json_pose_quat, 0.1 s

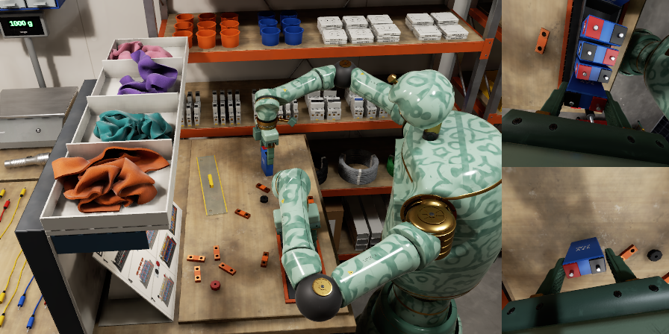R 564 -231 91, 0 0 -100, -51 86 0, 66. L 373 197 134, -15 -5 -99, -94 -30 16, 58. Base. Camera 266 1084 1077, 21 -77 -61, -97 -25 -2
{"right": {"position": [0.564, -0.231, 0.091], "rotation": [0.001, 0.263, -0.965, -0.001], "gripper": 0.066}, "left": {"position": [0.373, 0.197, 0.134], "rotation": [0.064, 0.804, -0.589, -0.049], "gripper": 0.058}, "base": [0.000, 0.000, 0.000]}

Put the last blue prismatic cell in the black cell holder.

{"right": {"position": [0.563, -0.231, 0.091], "gripper": 0.047}, "left": {"position": [0.368, 0.196, 0.118], "rotation": [0.030, 0.806, -0.591, -0.019], "gripper": 0.047}, "base": [0.000, 0.000, -0.001]}
